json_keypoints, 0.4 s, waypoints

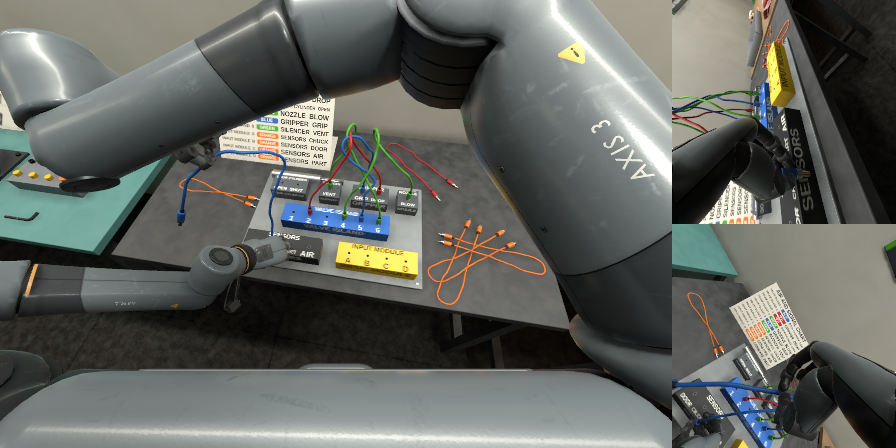R 469 211 392, 1 -35 -94, 100 2 1, 0, tips 17 35 108, 24 51 109, 6 45 63, -14 42 56. L 439 168 77, 52 21 -83, -33 94 4, 6, tips 17 -34 123, 24 -54 124, 6 -60 125, -13 -52 121. Base. Head 0 57. Camera 119 0 716, 54 0 -84, 0 -100 0
{"right": {"points": [467.2, 252.0, 504.5, 459.0, 210.4, 391.8, 479.0, 210.7, 392.0], "thumb": [17.2, 35.4, 108.1], "index": [24.3, 51.0, 109.0], "middle": [5.6, 44.8, 63.4], "ring": [-13.5, 42.4, 56.2]}, "left": {"points": [376.6, 142.8, 176.6, 434.8, 180.7, 77.9, 443.3, 156.1, 76.8], "thumb": [16.5, -34.1, 123.0], "index": [24.1, -53.6, 124.3], "middle": [5.6, -59.7, 124.9], "ring": [-13.0, -51.9, 121.0]}, "base": [0.0, 0.0, 0.000], "head": [-0.001, 0.999]}

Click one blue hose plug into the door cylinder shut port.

{"right": {"points": [467.5, 251.7, 504.8, 459.1, 210.2, 392.1, 479.4, 210.5, 392.3], "thumb": [18.4, 43.0, 104.5], "index": [24.3, 44.5, 105.0], "middle": [5.6, 44.8, 63.3], "ring": [-13.4, 42.3, 56.4]}, "left": {"points": [376.8, 142.9, 176.3, 436.0, 177.9, 77.5, 442.5, 159.0, 76.7], "thumb": [19.5, -57.2, 114.0], "index": [23.0, -40.1, 117.9], "middle": [5.6, -49.2, 119.9], "ring": [-13.2, -51.3, 121.0]}, "base": [0.1, 0.0, 0.000]}
